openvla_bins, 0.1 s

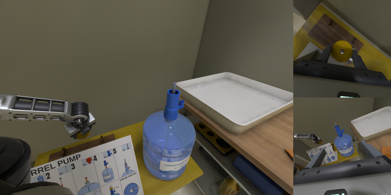R 338 85 77, -35 -19 92, 93 -9 34, 110. L -321 173 582, -36 58 73, 66 -40 64, 62. Base. Head 34 32. Camera 1266, 0 -85 -53

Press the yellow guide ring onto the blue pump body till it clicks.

128 128 128 128 128 128 255 141 115 123 128 139 134 134 128 128 128 128 128
